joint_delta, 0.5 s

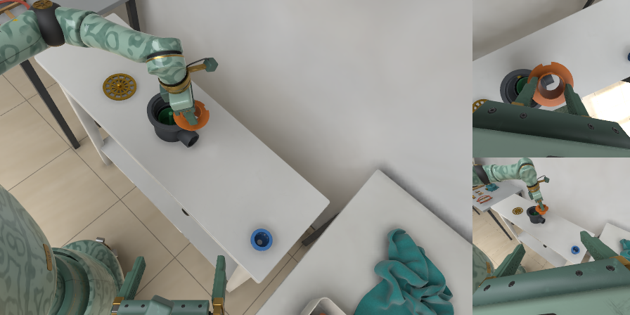R joints 71 70 -31 135 -97 73 -30, 407 -168 402, 43 73 -53, 90 -38 21, 110. L joints 80 44 -68 98 -145 108 3, 560 224 181, 25 -5 -97, -22 -98 0, 53. Torso joints 317. Camera 396 -251 930, 26 37 -89, 92 -38 12

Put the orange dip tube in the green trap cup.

R501500500500499501500500 L456619526585489508606490
